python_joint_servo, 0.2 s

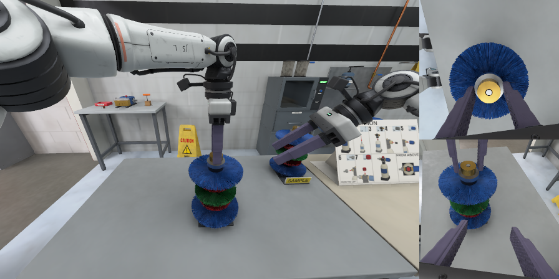R joints 110 53 -93 84 -49 71 -45, 544 -164 253, 18 68 -71, 97 -25 0, 78. L joints 130 -1 -124 54 -38 92 140, 518 22 249, 0 0 -100, 99 12 0, 50. Torso joints 228. Base. Camera 162 9 469, 90 8 -43, 9 -100 0
right.servo_j([1.913, 0.926, -1.618, 1.466, -0.848, 1.238, -0.786])
right.gripper.move(0.078)
left.servo_j([2.277, -0.021, -2.164, 0.948, -0.672, 1.598, 2.452])
left.gripper.move(0.050)
torso.move(0.228)
base.move(0.000, 0.000, 0.000)

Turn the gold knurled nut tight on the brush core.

left.gripper.move(0.010)
